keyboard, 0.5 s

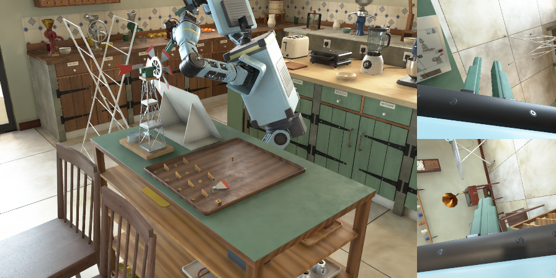R -202 280 2641, -87 47 -11, 43 86 29, 0. L -224 423 2191, -57 80 20, -10 -32 94, 17. Base. Camera 1692, 0 40 92, 100 1 0

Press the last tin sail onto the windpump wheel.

B -89 79 5.6
